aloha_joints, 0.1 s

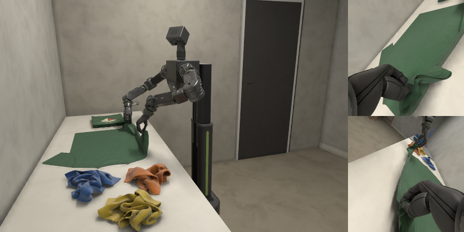R joints 37 59 -63 104 89 -50 -51, 419 -192 875, -1 0 -100, 18 98 0, 0, tips 14 43 100, 19 51 106, 3 50 106, -11 44 103, -23 45 92. L joints 41 75 -72 131 38 -58 55, 383 250 922, -15 3 -99, -97 21 16, 0, tips 17 -42 101, 18 -53 106, 4 -45 104, -10 -43 102, -24 -44 92. Torso joints 810. Base. Camera 606 1675 1372, -27 -93 -24, -96 29 -2
[0.723, 1.307, -1.265, 2.289, 0.655, -1.012, 0.966, 0.00, 0.017, -0.042, 0.101, 0.018, -0.053, 0.106, 0.004, -0.045, 0.104, -0.010, -0.043, 0.102, -0.024, -0.044, 0.092, 0.643, 1.027, -1.103, 1.815, 1.554, -0.868, -0.892, 0.00, 0.014, 0.043, 0.100, 0.019, 0.051, 0.106, 0.003, 0.050, 0.106, -0.011, 0.044, 0.103, -0.023, 0.045, 0.092, 0.810, 0.000, 0.000, 0.000]

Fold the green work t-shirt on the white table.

[0.818, 1.224, -1.224, 2.175, 0.823, -1.086, 0.841, 0.00, 0.018, -0.070, 0.081, 0.016, -0.025, 0.093, 0.004, -0.037, 0.099, -0.010, -0.043, 0.102, -0.023, -0.045, 0.092, 0.690, 0.985, -1.088, 1.751, 1.580, -0.920, -0.912, 0.00, 0.018, 0.069, 0.082, 0.016, 0.026, 0.094, 0.004, 0.038, 0.100, -0.011, 0.043, 0.102, -0.023, 0.044, 0.092, 0.810, 0.000, 0.000, 0.000]
